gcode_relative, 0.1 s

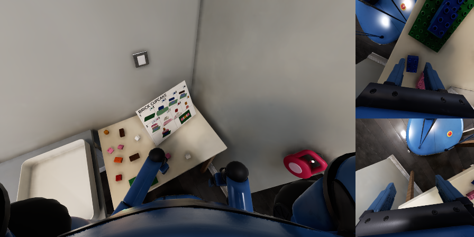R 216 -225 169, 0 0 -100, 0 100 0, 94. L 332 81 63, 0 1 -100, 71 70 1, 46. Base. Camera 103 -4 904, 58 -3 -82, -6 -100 0

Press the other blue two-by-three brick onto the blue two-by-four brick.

T2 G91 G1 X1.5 Y-3.2 Z-4.7 A-0.1 B0.0 C0.7 S45.6
